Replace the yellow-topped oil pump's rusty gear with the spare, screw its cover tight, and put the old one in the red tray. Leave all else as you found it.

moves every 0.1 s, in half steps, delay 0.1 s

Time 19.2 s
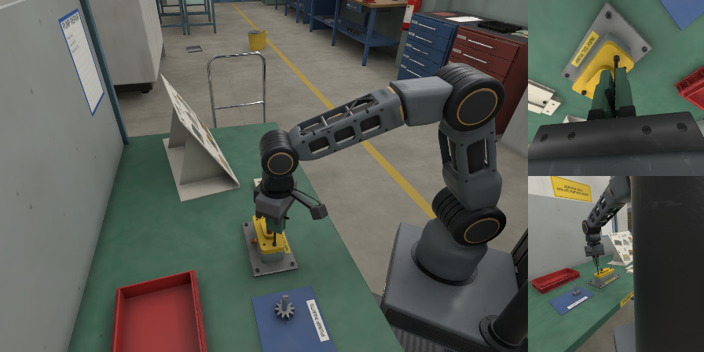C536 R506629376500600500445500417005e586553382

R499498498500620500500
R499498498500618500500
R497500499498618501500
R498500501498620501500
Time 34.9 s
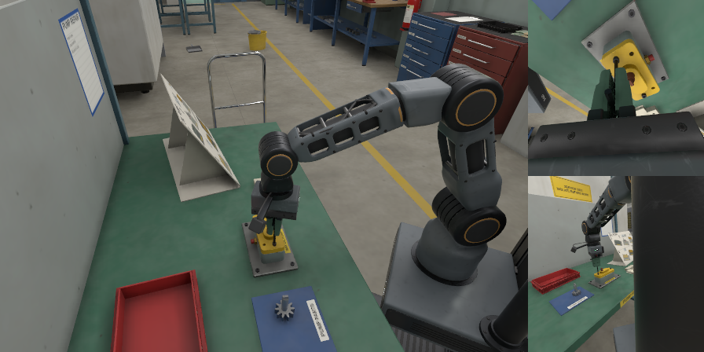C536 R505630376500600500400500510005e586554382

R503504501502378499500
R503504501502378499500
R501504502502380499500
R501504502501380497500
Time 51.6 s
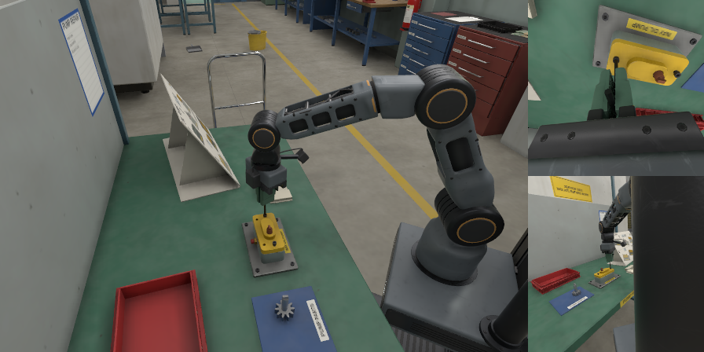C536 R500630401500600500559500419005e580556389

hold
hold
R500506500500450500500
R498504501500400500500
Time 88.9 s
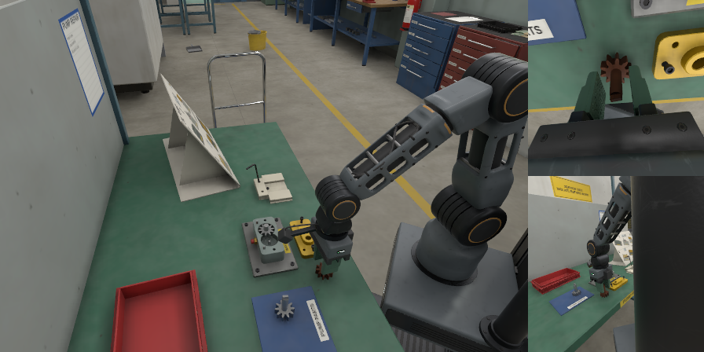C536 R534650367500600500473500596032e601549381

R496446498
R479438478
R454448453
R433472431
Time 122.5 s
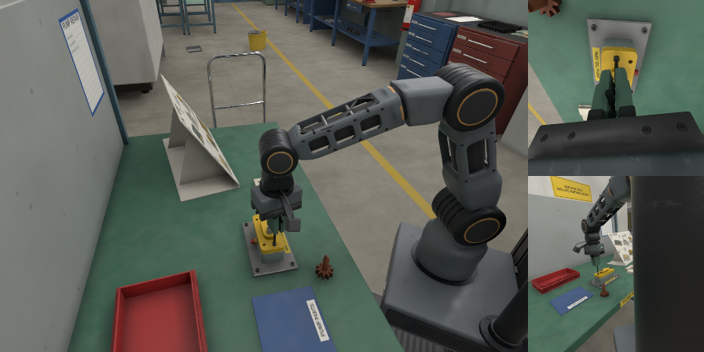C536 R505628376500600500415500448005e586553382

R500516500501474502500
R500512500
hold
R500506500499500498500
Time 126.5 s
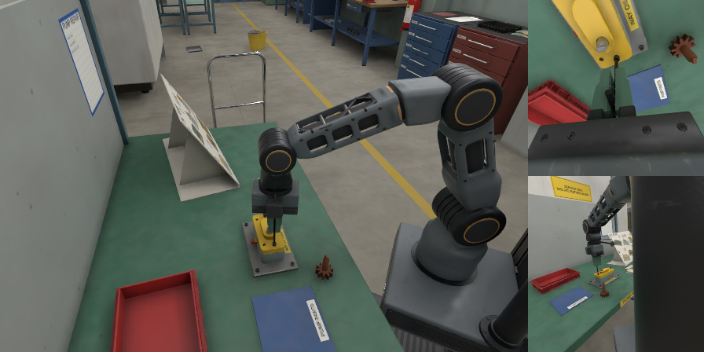C536 R505629377500600500600500504005e586554382

R497500499501382502500
R497500499502382499500
R498500497502382499500
R498500497500382500500
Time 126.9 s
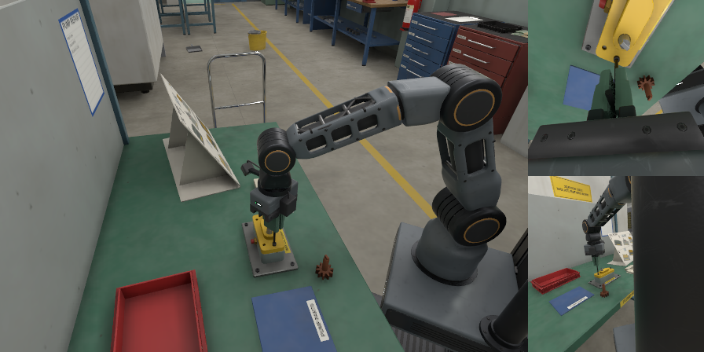C536 R504629377500600500560500580005e585554382

R501500497500382500500
R501500497502380499500
R501500497502382499500
R501498497500382500500
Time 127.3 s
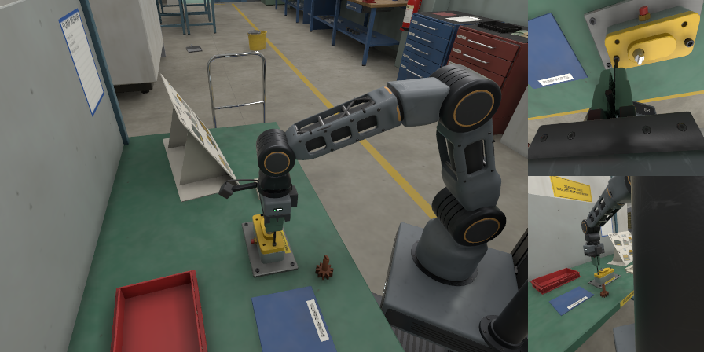C536 R504629376500600500476500597005e585554382

R502498496500382500500
R503500498501382502500
R503500498501380502500
R504500500500382500500
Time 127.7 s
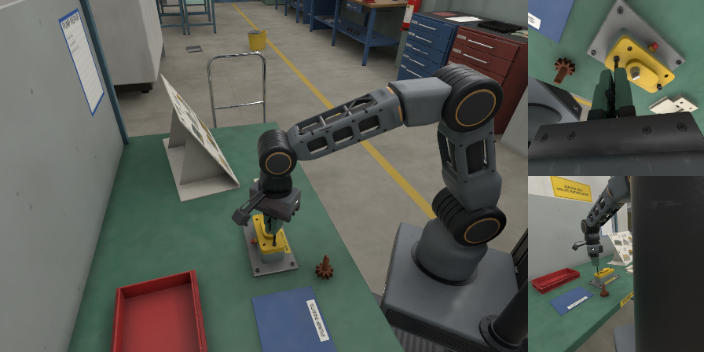C536 R505629376500600500410500543005e585554381

R504500500502382499500
R504500502502380499500
R502498503500382500500
R502500503500388500500
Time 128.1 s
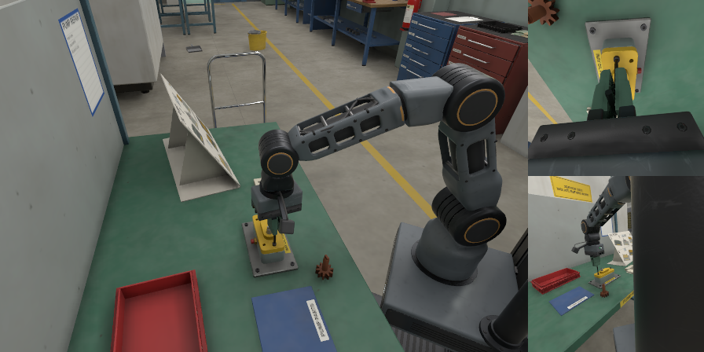C536 R505629376500600500410500457005e586553381

R501508502500430500500
R500516500500476500500
R500514500
hold
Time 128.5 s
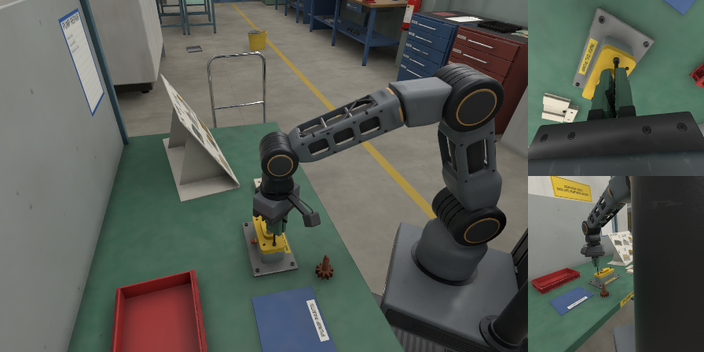C536 R506630376500600500435500424005e586554382

hold
R499504498500550500500
R497504499500598500500
R496504498497618499500
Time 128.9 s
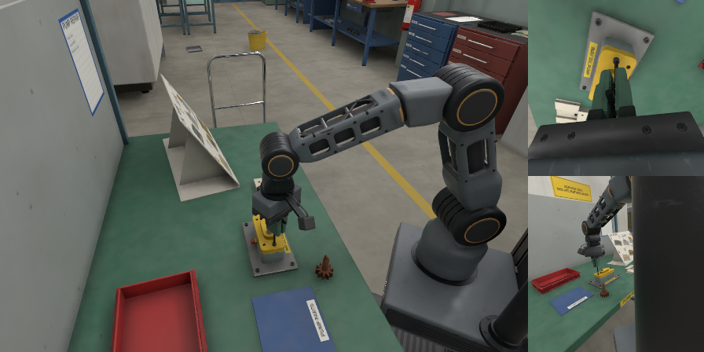C536 R505630376500600500419500441005e586553381

R497504499497622499500
R497504499500620500500
R496504500500620500500
R496504500499620498500
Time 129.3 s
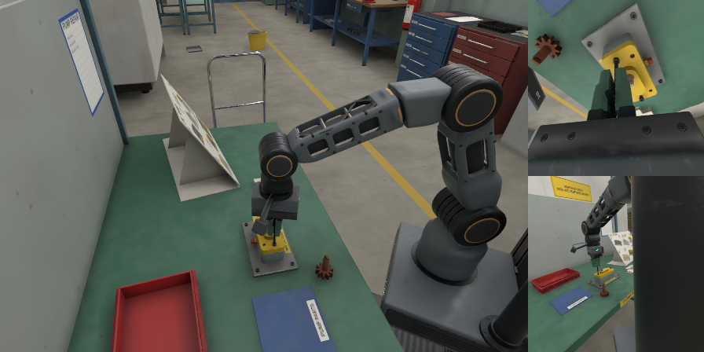C536 R505630376500600500403500525005e585554381

R497504502497622499500
R497504502498620501500
R497504502498620501500
R498504504500620500500
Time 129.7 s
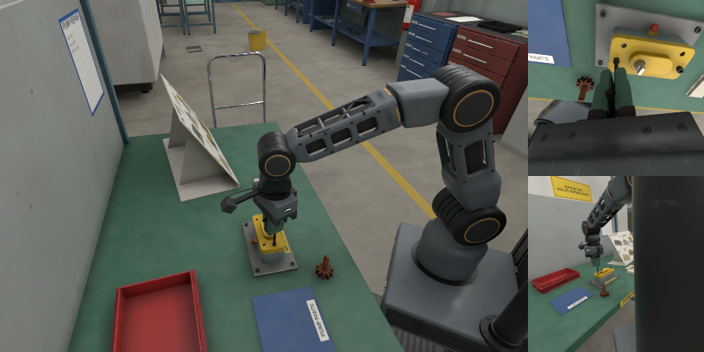C536 R504630376500600500459500591005e585554382

R499504503500620500500
R499504503498622501500
R499504503498618501500
R501504502498620501500
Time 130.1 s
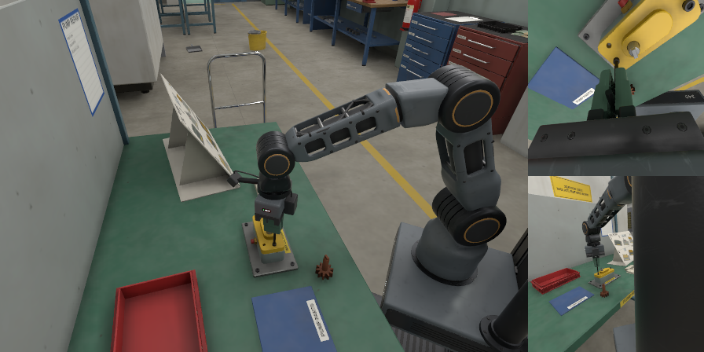C536 R504630377500600500544500590005e584554382

R501504502500622500500
R501504502500620500500
R503504501498620501500
R503504501498622501500
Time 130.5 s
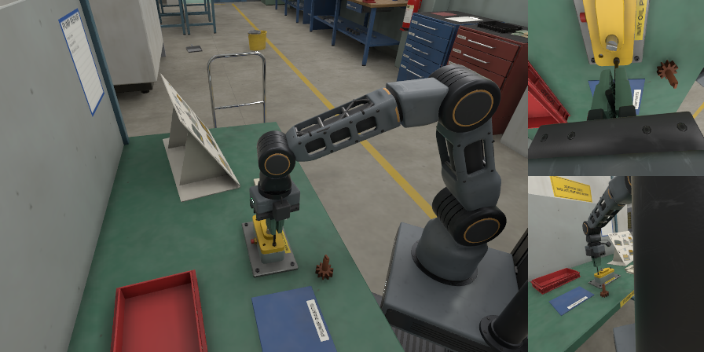C536 R505630377501600500597499523005e585554382

R503504501500622500500
R502504499500620500500
R503504498500620500500
R502504496500620500500
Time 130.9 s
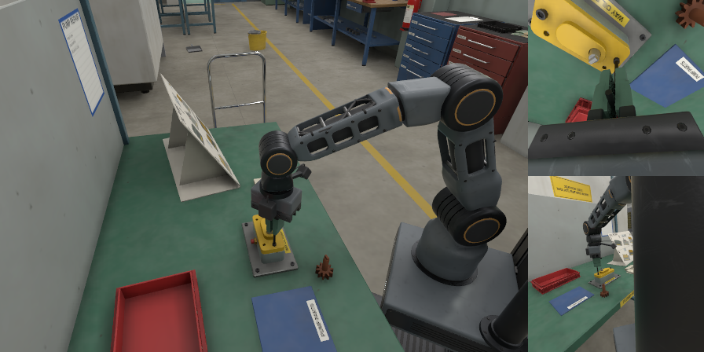C536 R505630377500600500579500439005e586554382

R501502497500614500500
R501496497500572500500
R500490500500520500500
R498490501500456500500
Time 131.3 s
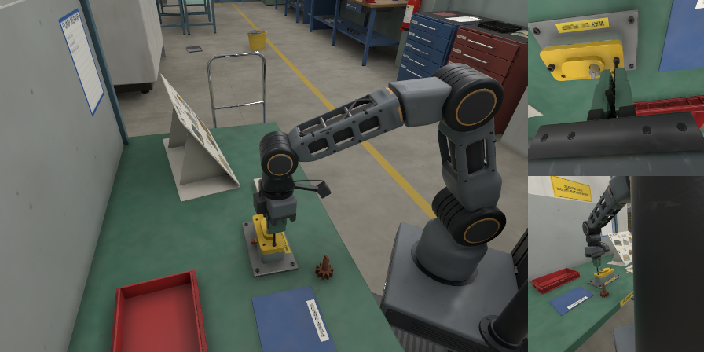C536 R506630377501600500527500404005e586554382

R499496503500408500500
R498500504500386500500
R497498502500382500500
R496500500500380500500
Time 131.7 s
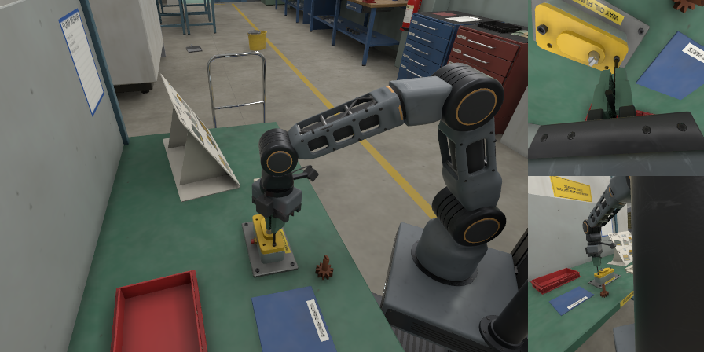C536 R505629377500600500581500442005e586553382

R497500499500382500500
R497500499500382500500
R497500499500382500500
R497500499500382500500
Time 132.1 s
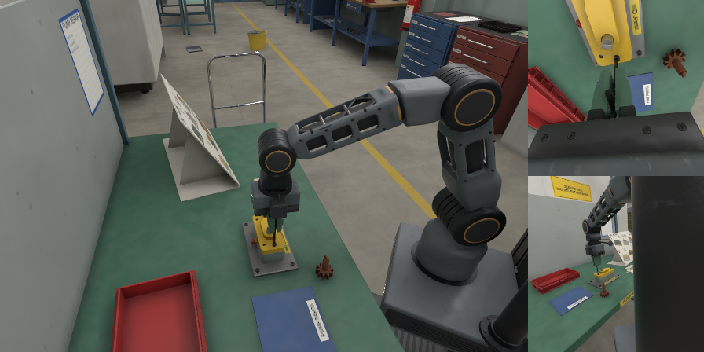C536 R505629377500600500597500526005e585554382

R497500499500382500500
R498500497500380500500
R498500497501382502500
R501500497501382502500
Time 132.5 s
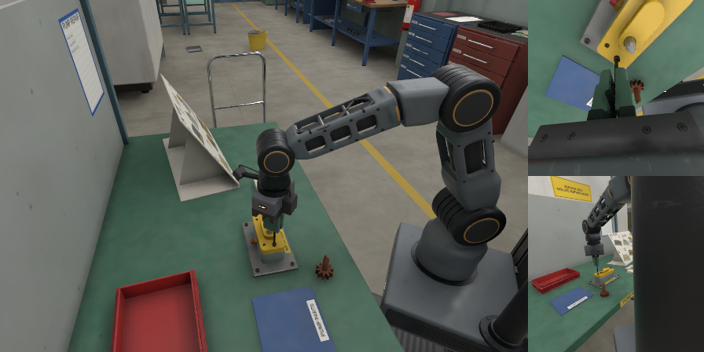C536 R504629377500600500541500591005e585554382

R501500497502380499500
R501500497502380499500
R501500497500380500500
R503498498500382500500
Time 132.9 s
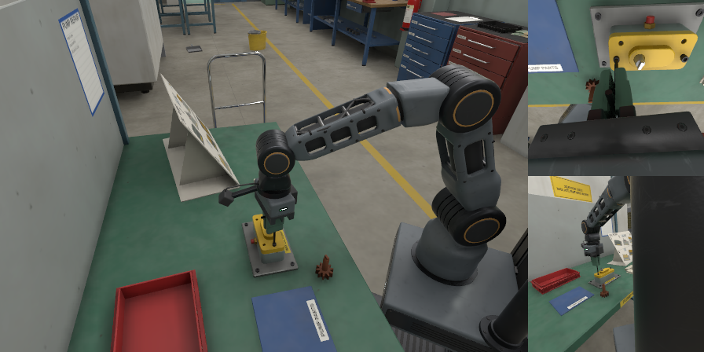C536 R504629376500600500455500589005e585554382

R503498498500382500500
R503500498501382502500
R504500500501382502500
R504500500502380499500
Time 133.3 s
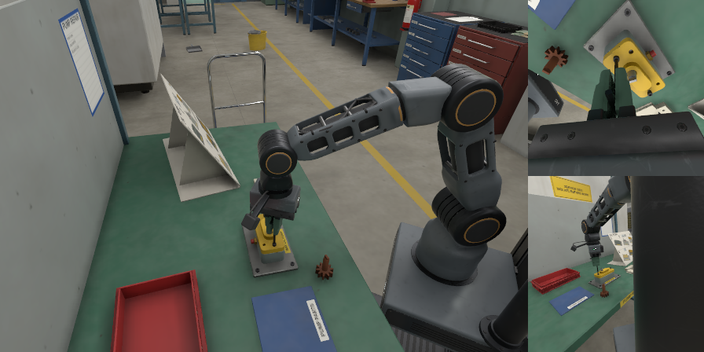C536 R505629376500600500402500522005e586554381

R503500501502382499500
R501500502500380500500
R502500503500390500500
R502508503500432500500
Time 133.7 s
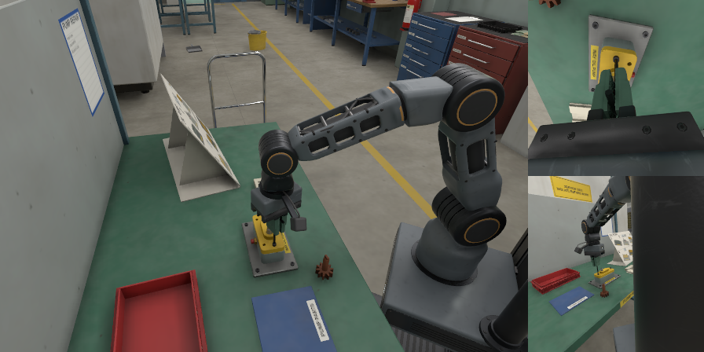C536 R505629376500600500421500439005e586553381

R501516502500474500500
R500512500
R500506500
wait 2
R499504498500550500500
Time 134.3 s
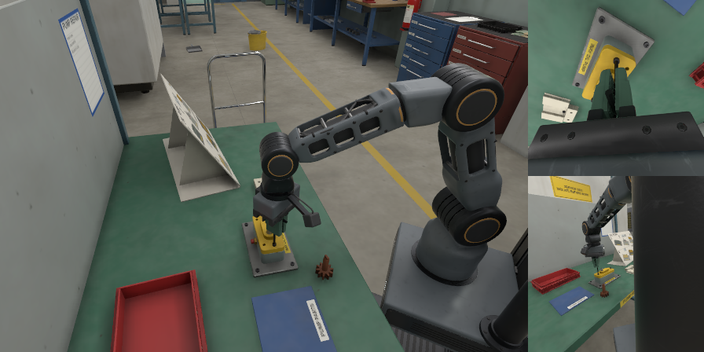C536 R506630376500600500435500424005e586554382

R496504498500600500500
R496504498500620500500
R497504499498622501500
R496504500498624501500
